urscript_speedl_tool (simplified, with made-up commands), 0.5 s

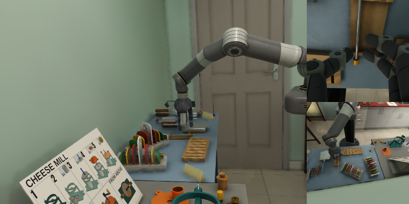R 136 491 1592, 1 100 4, 20 -4 98, 16, tips 0 -21 176, 30 21 179, 0 19 178, -30 72 178. Base. Camera 1395, -2 20 98, 100 8 0

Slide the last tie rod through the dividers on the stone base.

speedl(in_tool([0.000, 0.000, 0.013, 0.01, -0.01, 0.00]), a=5)
rq_move(227)
set_thumb([0.000, 0.000, 0.000])
set_index([0.000, 0.000, 0.000])
set_middle([0.000, 0.000, 0.000])
set_ring([0.000, 0.000, 0.000])
set_base([0.000, 0.000, 0.000])
